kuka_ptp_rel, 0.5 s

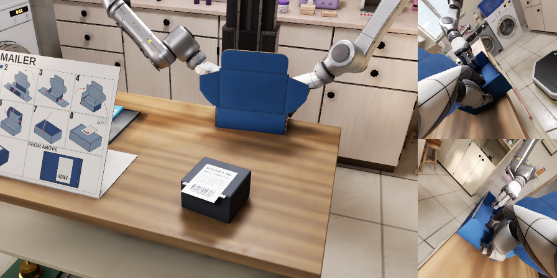R joints 58 33 -88 79 -70 25 113, 529 53 840, 13 15 -98, -10 99 14, 14, tips 16 32 132, 24 62 132, 6 62 130, -11 44 66. L joints 69 64 -124 96 10 21 38, 509 256 836, 5 -9 -99, -5 99 -9, 3, tips 19 -53 133, 25 -73 135, 7 -72 134, -11 -46 60. Torso joints 824. Base. Camera 1654 341 1410, -82 -24 -51, -29 96 1

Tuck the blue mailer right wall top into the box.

R: PTP_REL {A1 -5.39, A2 0.65, A3 5.31, A4 -0.56, A5 4.04, A6 1.66, A7 -8.79}
R: GRIP(0.0)
R: SET_thumb({thumb_x -1.2, thumb_y 4.6, thumb_z -2.1})
R: SET_index({index_x -0.4, index_y -3.7, index_z -1.3})
R: SET_middle({middle_x -1.0, middle_y -5.1, middle_z -1.2})
R: SET_ring({ring_x 0.0, ring_y 1.4, ring_z -3.9})
L: GRIP(0.4)
